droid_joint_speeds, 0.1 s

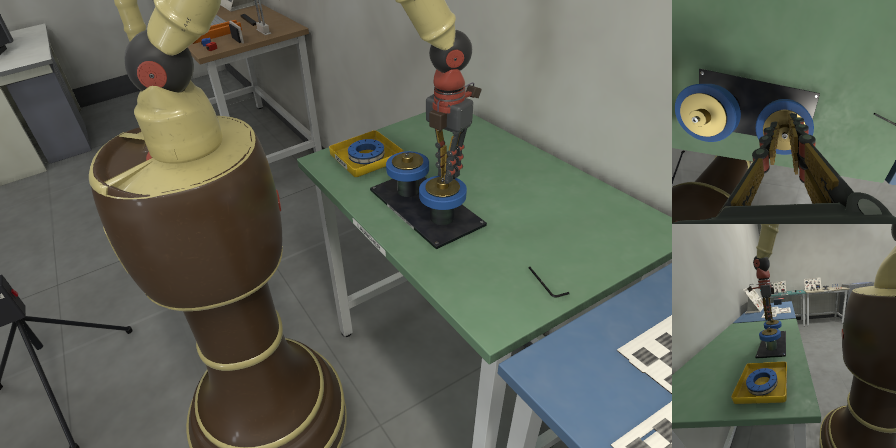R joints 10 41 4 106 0 28 140, 600 -96 141, 0 0 -100, 50 -87 0, 16. Torso joints 387. Base. Camera 220 -1014 782, 9 78 -62, 97 -20 -11

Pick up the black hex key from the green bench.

[0.05, -0.11, -0.03, 0.02, -0.03, 0.09, -0.28, 0.58, 0.000, 0.000, 0.000, 0.00]
